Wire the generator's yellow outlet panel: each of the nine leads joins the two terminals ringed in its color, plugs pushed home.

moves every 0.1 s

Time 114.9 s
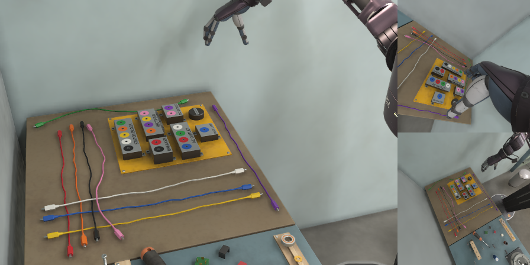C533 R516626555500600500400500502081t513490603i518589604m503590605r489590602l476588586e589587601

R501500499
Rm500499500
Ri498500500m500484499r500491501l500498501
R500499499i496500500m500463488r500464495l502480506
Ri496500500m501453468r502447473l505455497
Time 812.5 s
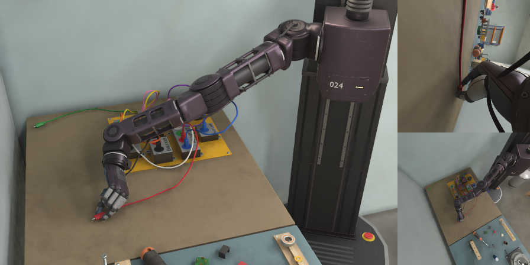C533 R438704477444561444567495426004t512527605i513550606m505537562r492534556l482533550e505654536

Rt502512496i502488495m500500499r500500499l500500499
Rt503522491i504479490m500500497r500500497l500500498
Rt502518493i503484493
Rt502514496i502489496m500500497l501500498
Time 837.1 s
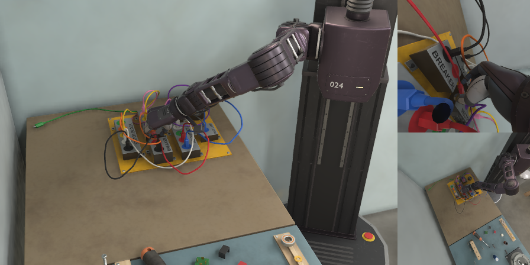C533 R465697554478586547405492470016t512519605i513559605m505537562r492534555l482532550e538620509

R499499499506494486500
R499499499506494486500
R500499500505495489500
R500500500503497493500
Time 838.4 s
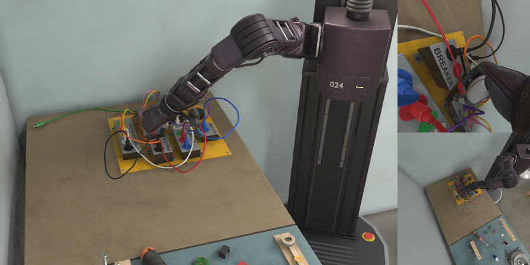C533 R465697553492584554409515462016t512519605i513559605m505537562r492534555l482532550e529608518

Ri499501500
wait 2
Rt500506500i500495500
hold
Rt500506500i501495500
Rt500505500i501495500
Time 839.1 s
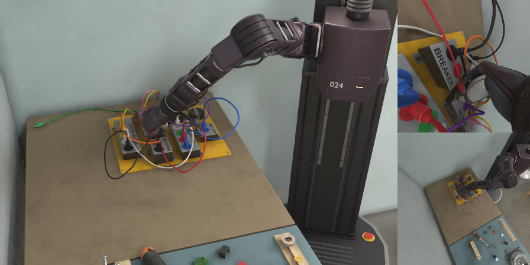C533 R465697553492584554409515462008t513525605i513555605m505537562r492534555l482532550e529608518

Rt500505500i501495500
Rt500505500i500495500
Rt500505500i500495500
Rt500505498i500495498
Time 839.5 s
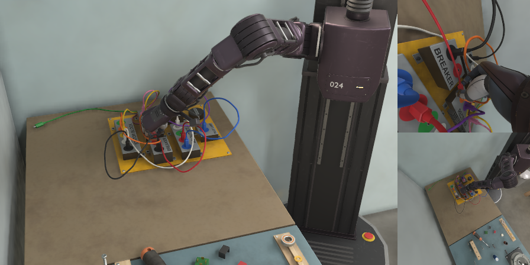C533 R465697553492584554409515462002t513529605i513551606m505537562r492534555l482532550e529608518

Rt502518493i503483493m500500498r500500498l500501498
Rt503528487i505473487m500500497l501500498
Rt504531485i506471485r500500497l501500498
Rm500500497l501500498
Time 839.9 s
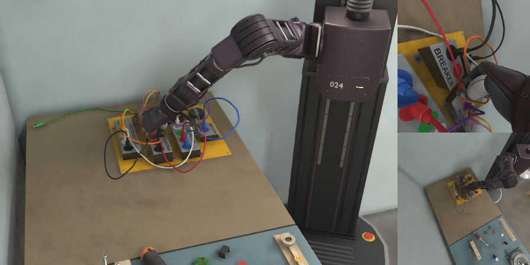C533 R465697553492584553409515462000t512531604i514549605m505537560r492534553l482533548e529608518

Ri506471484r500500498
Rm500500497r500500498l500500498
Rr500500498l500500498
hold
R501497500t504528486i506473486m500500498r500500498l500501498
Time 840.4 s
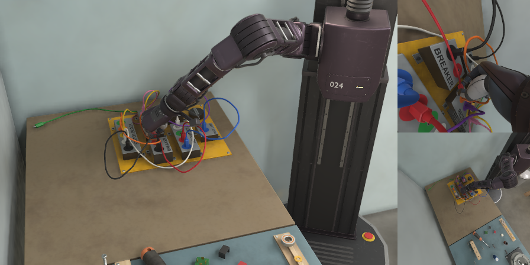C533 R465697553492584554409515462000t512531605i513549605m506537556r492534550l482533546e529608518

R501493500499500501500
R502485501499500503500t503527487i505474487m500500498r500501498
R502477501498500505500m500500498l500501499
R502472500496499505500m500501498
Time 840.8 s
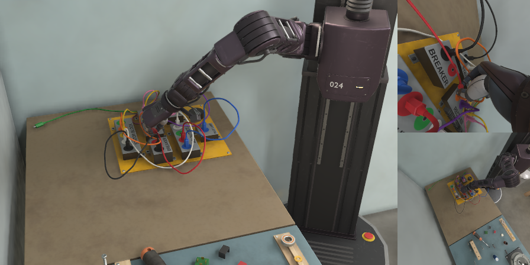C533 R465692553489585552408512462000t512531604i513549606m506537554r492534548l482534544e532605518

R502471500495498504500t504526488r499501499l500501499e506474511
R501476500492496501500e497469520
R501482499488494498500
R501488498485493495500
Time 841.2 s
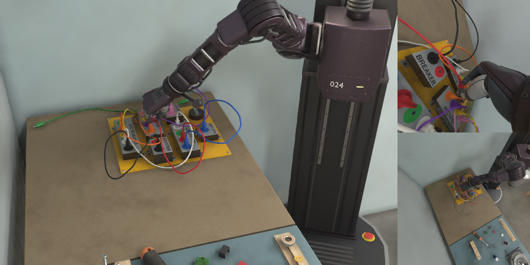C533 R465684553485588545409506458000t512531604i514549606m506538553r491535547l482535543e532594524

R501491497484492493500
R501493497484491492500
R501493497483491491500
R501493497483491490500e475479563
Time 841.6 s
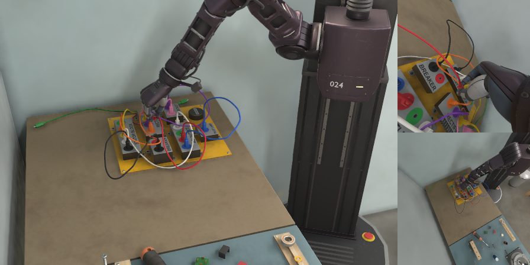C533 R465681551491597521416504446000t512531604i514549606m506538553r491535547l482535543e523582544

R500494497484491490500e478487561
R500495497484491490500e480494557
R500496496485491489500e482500549
R500497496485491488500e482506534
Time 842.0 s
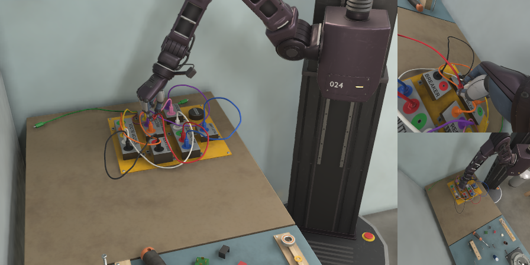C533 R465679549504600499424502436000t512531604i514549606m506538553r491535547l482535543e516579566

R500500497486492488500e483512516
R501502496487492488500e483516503
R501503496487492487500e482520497
R500504496487491486500e480523496
